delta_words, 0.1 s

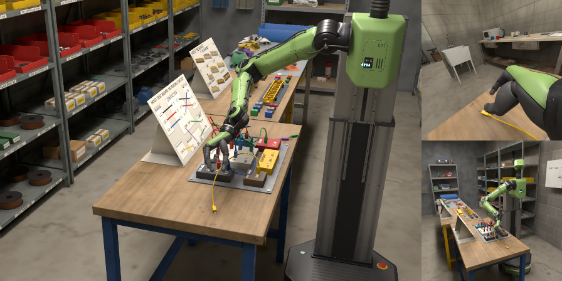R 32 743 1487, 12 71 -69, -96 -9 -26, 13, tips 15 27 124, 15 67 125, 7 43 74, -10 40 66. Base. Camera 1676, 0 40 92, 100 -1 0

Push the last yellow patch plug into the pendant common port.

R left 17 down 30 near 1 tipnear 3 cw 4 tipright 3 open 1t500501500i500500501m500500500r500500500
